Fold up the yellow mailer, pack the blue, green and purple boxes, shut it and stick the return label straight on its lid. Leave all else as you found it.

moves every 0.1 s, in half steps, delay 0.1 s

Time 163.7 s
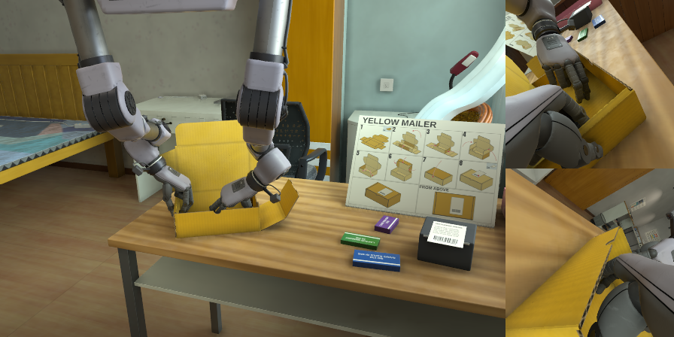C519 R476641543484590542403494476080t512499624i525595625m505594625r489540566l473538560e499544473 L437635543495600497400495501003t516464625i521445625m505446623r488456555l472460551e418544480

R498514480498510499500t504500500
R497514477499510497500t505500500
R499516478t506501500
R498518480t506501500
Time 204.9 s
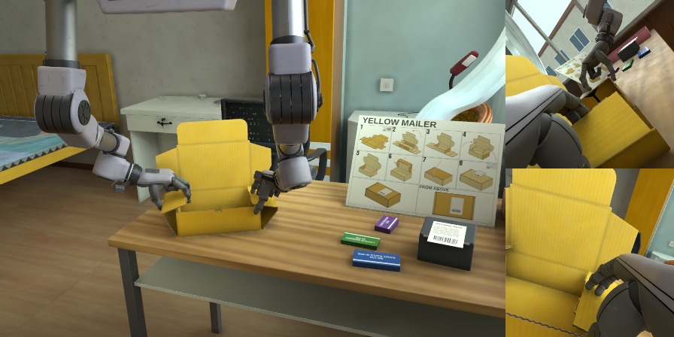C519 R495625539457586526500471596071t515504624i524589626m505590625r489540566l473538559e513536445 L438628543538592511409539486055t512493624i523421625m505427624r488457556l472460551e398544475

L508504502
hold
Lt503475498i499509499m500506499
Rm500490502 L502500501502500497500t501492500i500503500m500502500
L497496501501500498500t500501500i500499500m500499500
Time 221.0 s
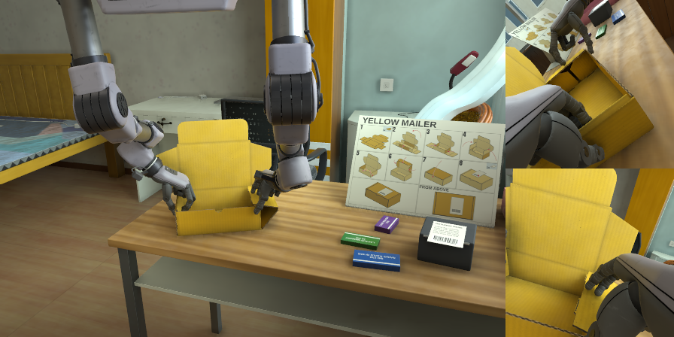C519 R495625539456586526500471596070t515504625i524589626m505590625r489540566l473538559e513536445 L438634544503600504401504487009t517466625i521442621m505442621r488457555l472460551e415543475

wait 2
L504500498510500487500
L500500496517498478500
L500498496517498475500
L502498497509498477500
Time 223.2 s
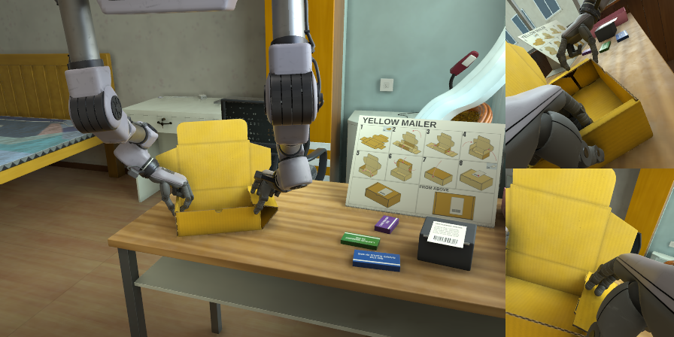C519 R495625539457586526499470596070t515505625i524589626m505590625r489540566l473538559e513536445 L438634544513599489401512488006t516468626i521447618m505448619r488457554l472460551e410545483

L504520505489498503500
Rt501505500 L505520503489498503500
L502522504490498501500
hold
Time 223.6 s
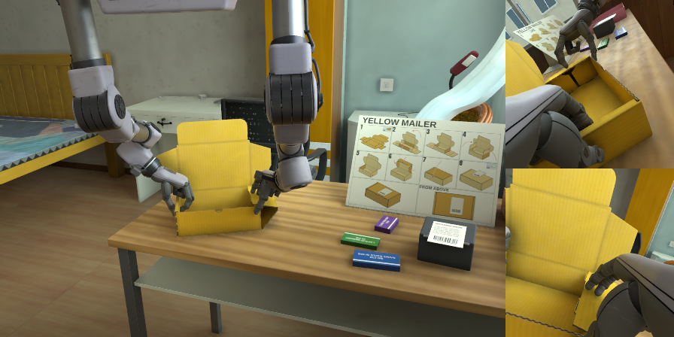C519 R495625539457586526499471596070t515505625i524589626m505590625r489540566l473538559e513536445 L438634544509599488401508488005t516468626i521447618m505448618r488457553l472460551e412545484

Rm500486500
Rt501504500 L503520502490498497500
hold
hold
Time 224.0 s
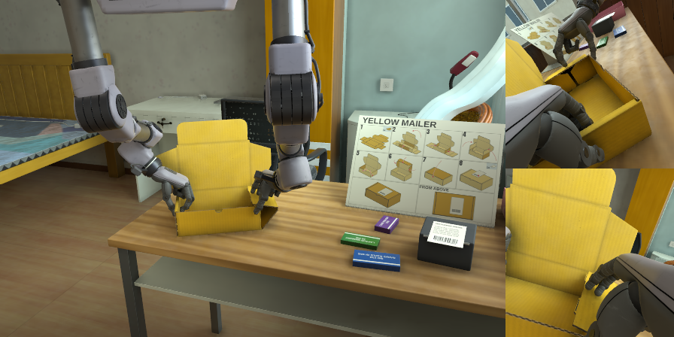C519 R495625539457586526499471596070t515504624i524589626m505590625r489540566l473538559e513536445 L438634544508599487401507489005t516468625i521447618m505448618r488457553l472460551e413545484

L503520502
hold
hold
hold
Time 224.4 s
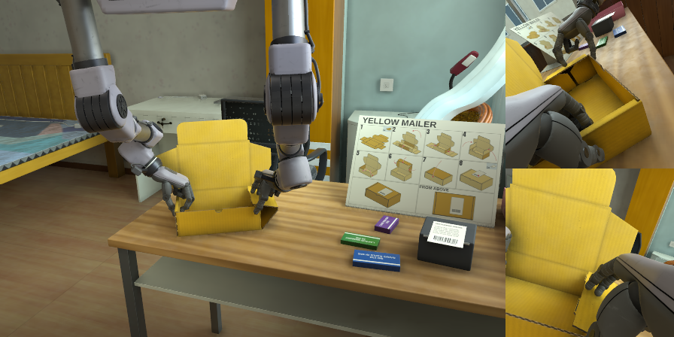C519 R495625539457586526499471596071t515504624i524589626m505589625r489540566l473538559e513536445 L438634544508599487401507489005t516468625i521447618m505448618r488457553l472460551e413545484

L504514500498496496500t502486496i500501499m500502499r500500501
Rt500505500 L503508499504496498500t500501500i500501500m500501500r500500501
L504502498510496499500i500499500m500499500r500500499
Rt500506500m500487501 L502498497516496500500r500500499
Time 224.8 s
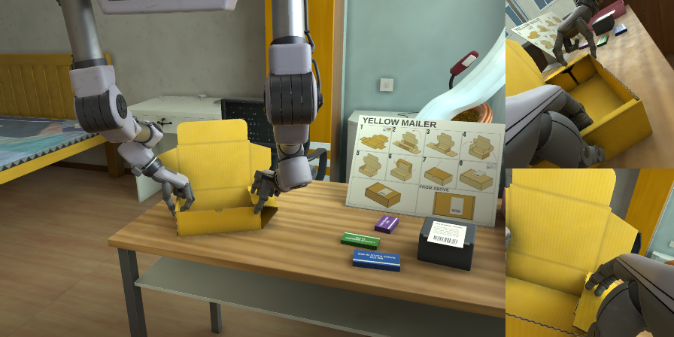C519 R495625539456586526499471596071t515503624i524589626m505589625r489540566l473538559e513536445 L438634544508599491401507488007t517470626i521447618m505447619r488457554l472460551e413545481

L500496496516498500500t500499500m500499500
L498496496513498501500t500499499i500498500m500498500
Lt500502499i500496501m500496500
L498500499503500499500i500498501m500498500
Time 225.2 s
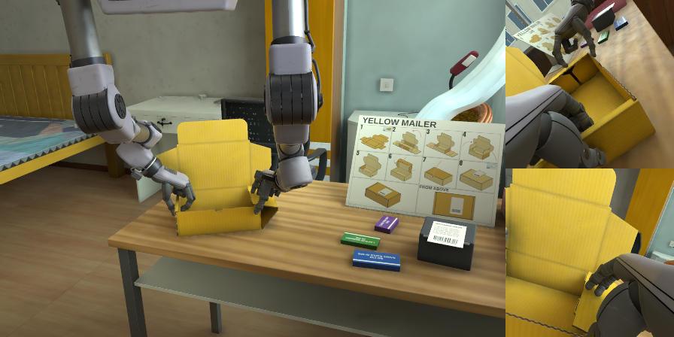C519 R495625539456586526499471596070t515504624i524589626m505589625r489540566l473538559e513536445 L439633544507600502401507487011t516472626i521445618m505446619r488457553l472460551e414544476

hold
Li500502500m500501500
Li500502499
Rt501506501 Li500503499
L497502498
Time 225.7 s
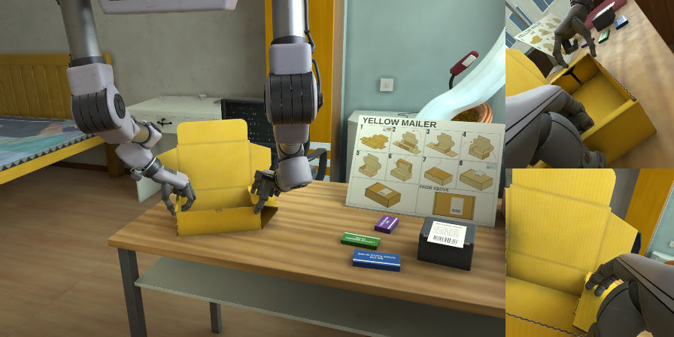C519 R495625539456586526499471596070t515504624i524589626m505589625r489540566l473538559e513536445 L439633544508600503401508487013t516474625i521446618m505445619r488457553l472460551e413544476

L499504497i500503499
Li500499502m500498502r500501503l500501502
Rt500506500m500487501 Lt500501500i500494505m500494504r500502507l500501504
Lr500502505l500501504
Li500496502r500501504l500501502
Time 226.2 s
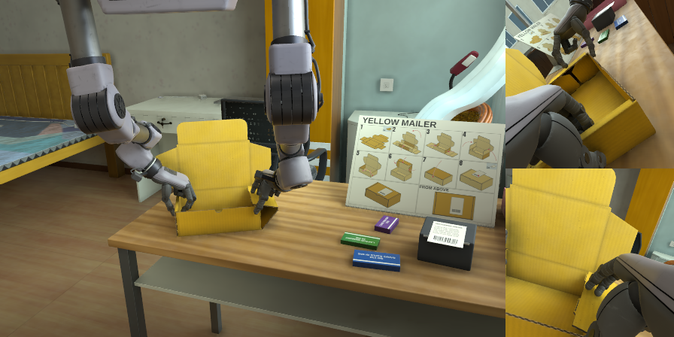C519 R495625539456586526499471596070t515504625i524589626m505589625r489540566l473538559e513536445 L439634544508600502401508487017t516474625i521443622m505441622r488459558l472461554e414544476

Rt500506500 Lt499492499i500494503m500498503r500501507l500502505
Rm500488501 L497502501501500503500t499491499i500498502m500500503r500501507
L497504501t499496500m500501502
L500508500496500502500i500504500m500504500
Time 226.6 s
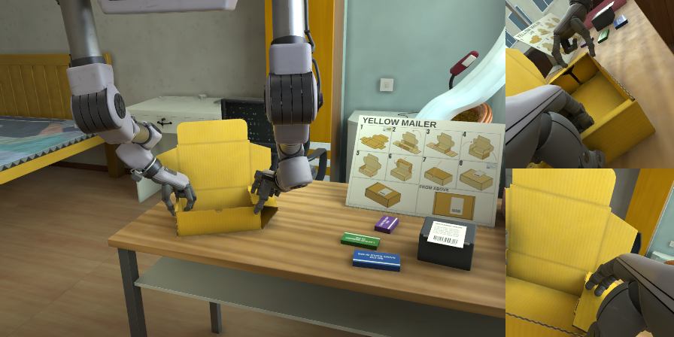C519 R495625539456586526499471596070t515504624i524589626m505590625r489540566l473538559e513536445 L439634544507600503401507487018t515471625i522438625m505438625r489460564l473463559e414544476

L502512501t500499499i500504500m500505500
L500516500i500504500m500505500
R495514493 L500516500i500504500m500505500
R495500493 Li500504500m500505500
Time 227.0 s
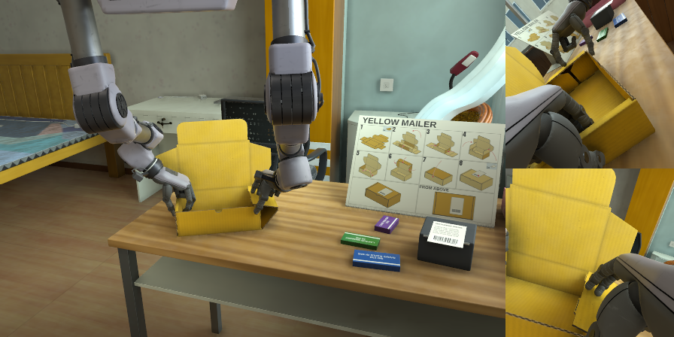C519 R495625539456586526499471596070t515505624i524589626m505590625r489540566l473538559e513536445 L439635544506600502401506487014t515473625i521443625m505444625r489460561l473463559e415544476

R495480493m500487500 Li500504500m500505500
R498458492m500489499 Li500504500
R502454497t500501500m500503499 Lt500493499i500501500m500501499
R503474499t500496500m500510500 Lt501483496i500504498m500504497r500500503l500500498
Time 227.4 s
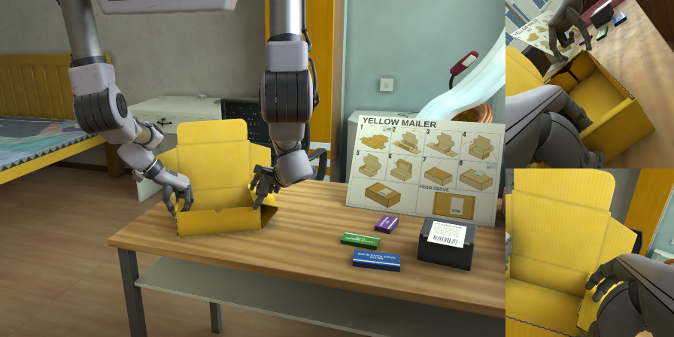C519 R495619538456587523499473596059t515510625i524589626m505578626r489540566l473538559e510533441 L439635544506600503401506487009t515473625i521448625m505449625r489460561l473463559e415544476

Rt500495500m500510500 Lt502472490i499510495m500509494r500499501
Rm500506500 Lt504466486i499512494m500512493r500499498l500500497
Lt503469487m500512493r500499498
Rt500501500m500499500 Lt504468487i499512495m500513493r500499498l500500498
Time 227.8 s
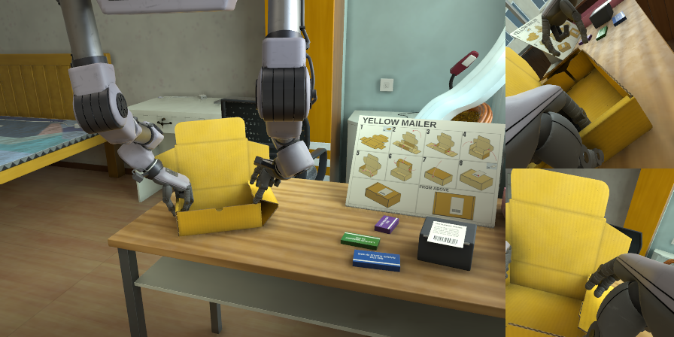C519 R495617538456587523499474597069t515505625i524589626m505588626r489540566l473538559e509533440 L439635544505600503401505487004t515469624i521450624m505450624r488458559l473463557e415544477

R505480507506486490500t500504500i500497500m500495500 Lr500500498l500500498
R510452519514468476500t500507500i499493500m500492500 Li499513494r500500498l500500498
R517450526523444467500t500510500i499490500m500490500 Lt503469487m500514492l500499498
R526472527531424467500t500509500i499490500m500495500
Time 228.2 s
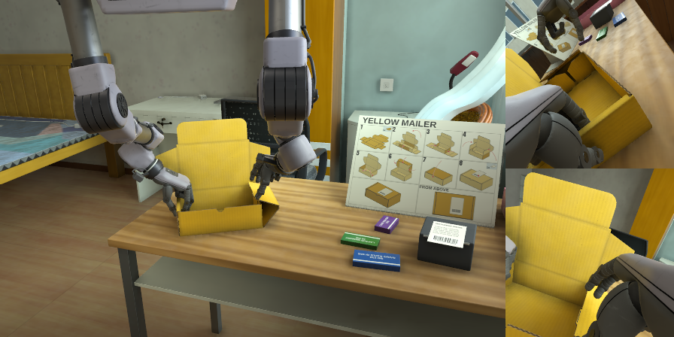C519 R497611540462590522481469593058t515510625i524584626m505582626r489540566l473538559e513533441 L439635544506600501401506487003t515468624i521450624m505450624r488457557l473463554e415544477

R538494526538418471500t500503500i500496500m500496500 Ll500499498
R542506527544420479500t500498500
R542520524545428494500t500505499i500497499m500495499r500500499
R542530527543434506500t500501500i500498500m500499500r500501500 Ll500499499
